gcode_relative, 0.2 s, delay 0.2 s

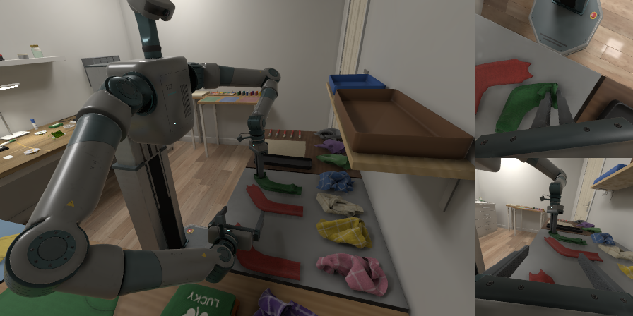R 409 -172 832, 0 98 -21, 100 0 0, 127. L 399 188 778, 8 -12 -99, -55 82 -14, 15. Camera 591 -768 1377, -27 85 -46, 96 28 -5

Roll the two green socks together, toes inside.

T2 G91 G1 X1.3 Y-1.7 Z-0.1 A3.1 B1.9 C0.0 S8.6
